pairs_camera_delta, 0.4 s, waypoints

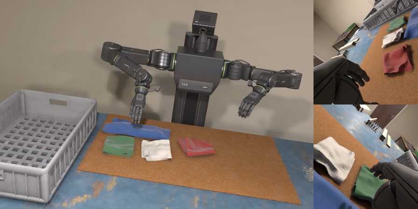R -83 64 1548, -11 93 36, -12 35 -93, 81, tips 12 -24 95, 18 103 96, 3 103 97, -11 104 94, -24 100 76. L 417 45 1523, -23 93 30, 70 -6 72, 40, tips 13 -13 104, 18 -66 105, 3 -65 105, -11 -66 102, -23 -68 92. Base. Camera 807, 10 -90 -41

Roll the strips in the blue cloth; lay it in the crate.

R: position x=-1 y=-1 z=+17 rotation rx=-0.8 ry=+1.3 rz=+0.4 thumb thumb_x=-1 thumb_y=+0 thumb_z=+0 index index_x=+0 index_y=+0 index_z=+0 middle middle_x=+0 middle_y=+0 middle_z=+0 ring ring_x=+0 ring_y=+0 ring_z=+1 little little_x=+0 little_y=+0 little_z=+0 | L: position x=+0 y=+0 z=+0 rotation rx=+0.2 ry=+0.1 rz=-0.4 thumb thumb_x=+0 thumb_y=+0 thumb_z=+0 index index_x=+0 index_y=+0 index_z=+1 middle middle_x=+0 middle_y=+0 middle_z=+0 ring ring_x=+1 ring_y=+0 ring_z=-1 little little_x=+0 little_y=+0 little_z=+0 | base forward=+0 left=+0 turn_left=+0.0
